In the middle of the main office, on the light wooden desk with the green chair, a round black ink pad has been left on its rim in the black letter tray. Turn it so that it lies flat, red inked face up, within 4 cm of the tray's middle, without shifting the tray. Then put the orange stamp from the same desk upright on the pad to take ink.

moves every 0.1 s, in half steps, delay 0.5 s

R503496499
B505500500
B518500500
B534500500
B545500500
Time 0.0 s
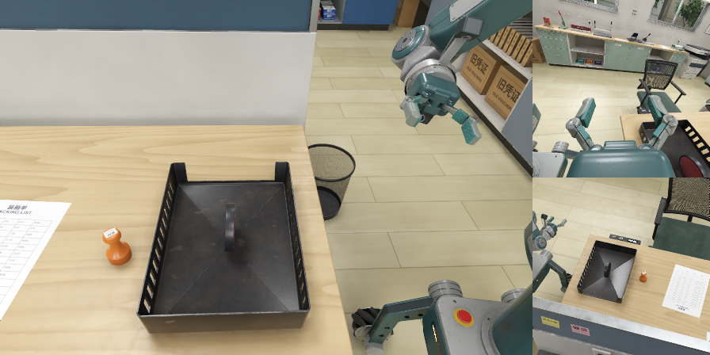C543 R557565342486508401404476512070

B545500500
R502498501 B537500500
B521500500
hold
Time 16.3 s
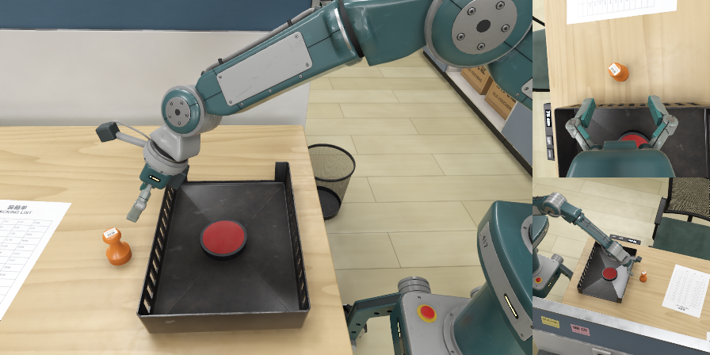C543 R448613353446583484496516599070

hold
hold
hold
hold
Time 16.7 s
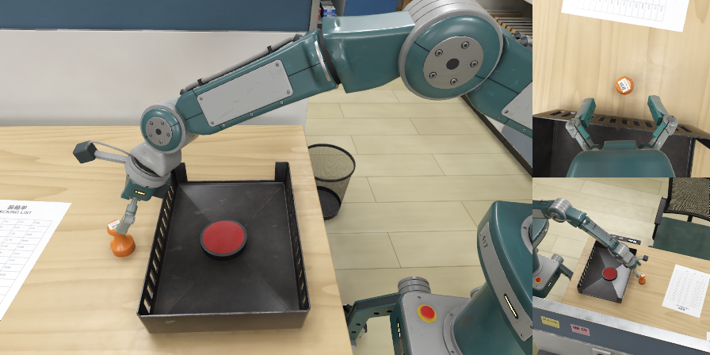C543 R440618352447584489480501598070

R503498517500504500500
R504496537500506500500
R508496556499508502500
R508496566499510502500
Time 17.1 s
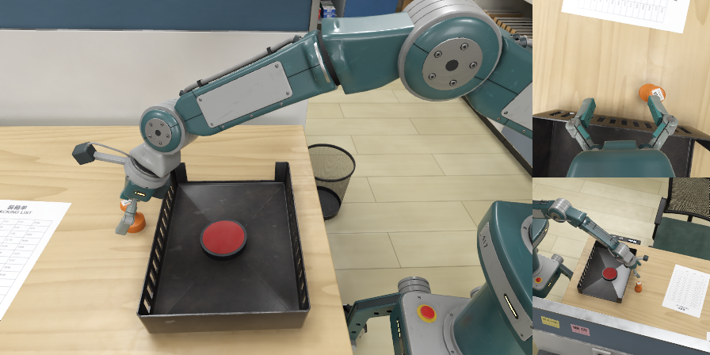C543 R440618352447584489480500598070

R507496561500510500500
R505496542500508500500
R503496524
hold
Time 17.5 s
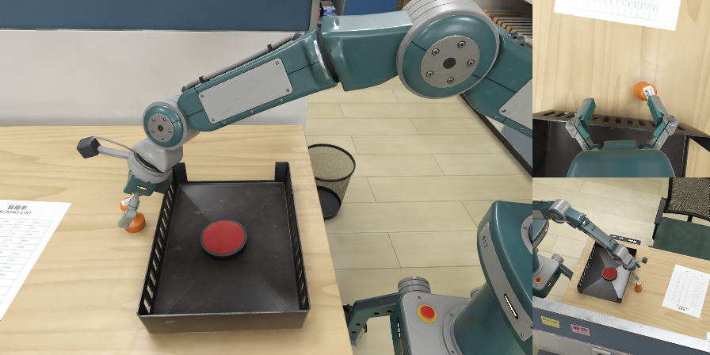C543 R441618356447584490482500598070

hold
hold
R498506499
R491518499
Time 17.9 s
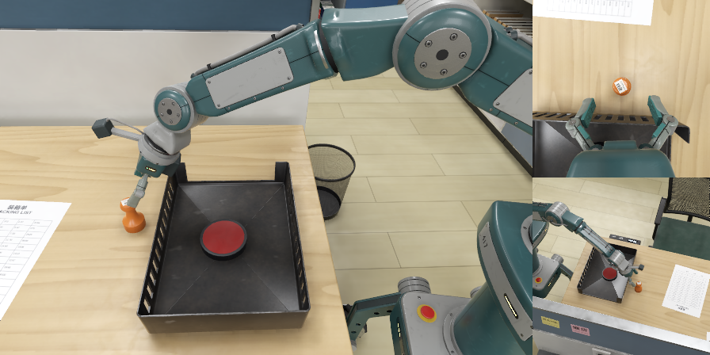C543 R442618367446584493488501599070

R485534497501500498500
R481540496
R482538498
R484530499502498501500
R488518499
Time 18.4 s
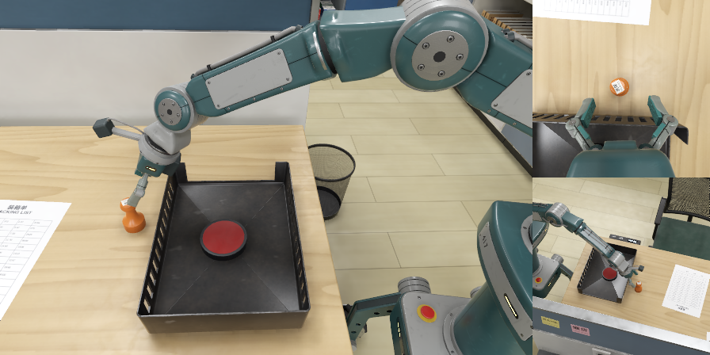C543 R441619368445584494489500599070

R494510498
R498502499
hold
hold
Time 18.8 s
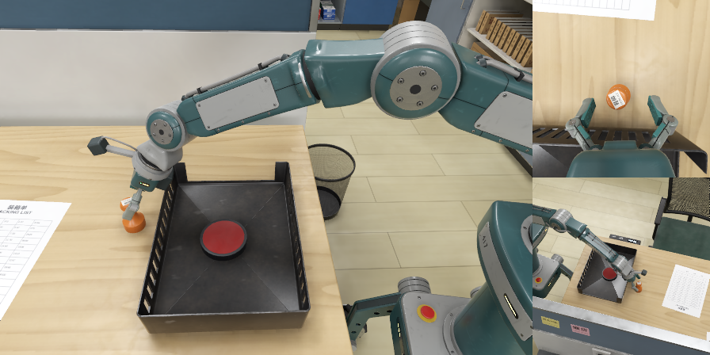C543 R437628368446584494489500599070

R502496501
hold
R501496498
R502494494
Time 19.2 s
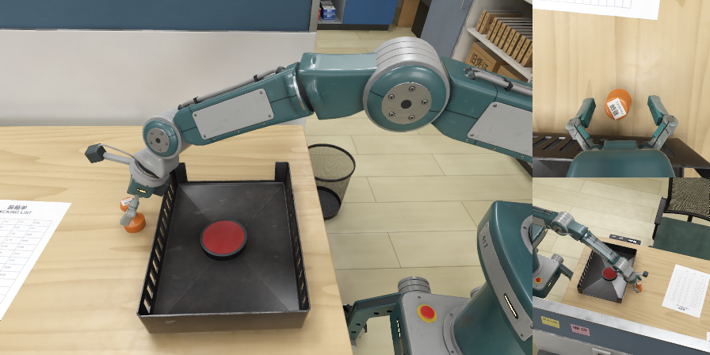C543 R435630367446584494488499599070

R501494491497502501500
R502494494
hold
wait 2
R503496499500500500460
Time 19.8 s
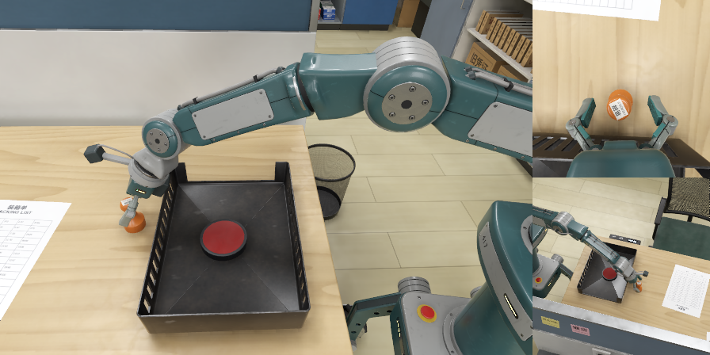C543 R435630367446584494488499599070

R503496499500500500460
R502496501500500500460
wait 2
R503496499500500500460
R503496499500500500460
R502496501500500500469
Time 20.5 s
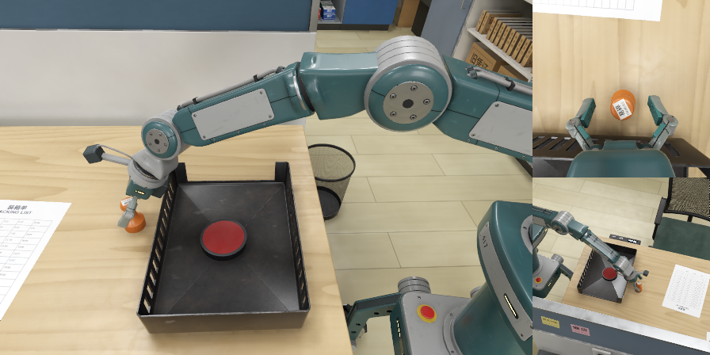C543 R435630366446584494489500599070

R502498501
hold
R503494499
R503488499
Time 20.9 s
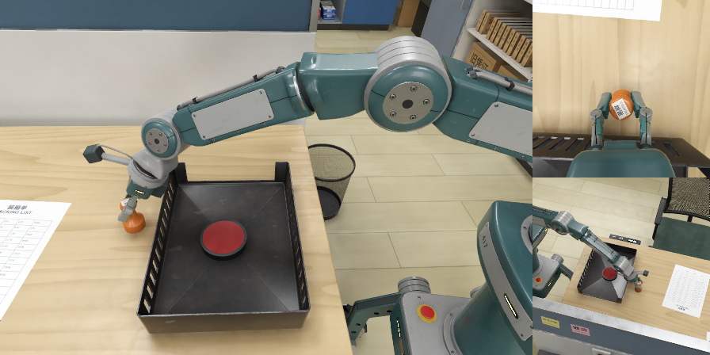C543 R435630366446584494489500599029

R503470499
R504450501
R507432500
R513418499500498500500
R525420495
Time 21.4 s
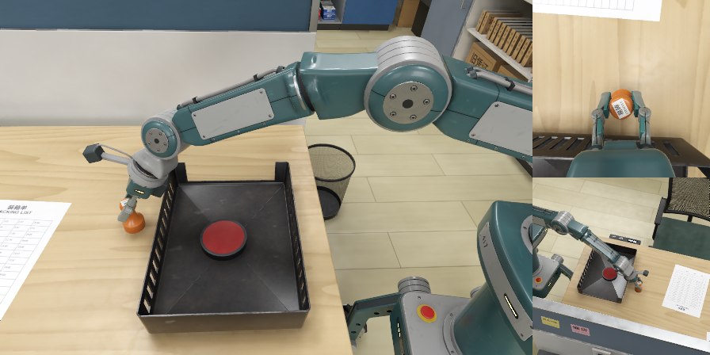C543 R435630366446584494489500599028

R542434492
R563456490
R582480486500498500500
R595494482
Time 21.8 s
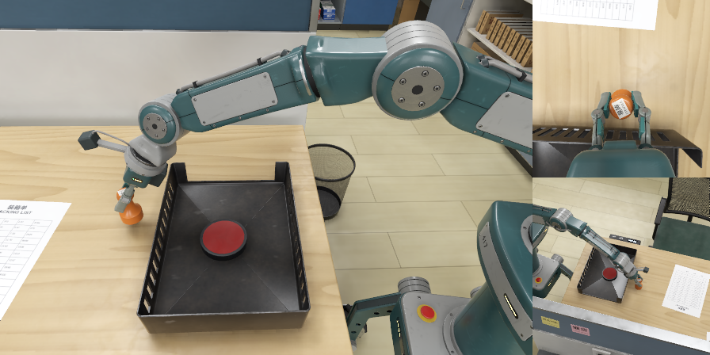C543 R436620366446584494489500599028

R598502480
R597510482501498498500
R589518483
R574530488
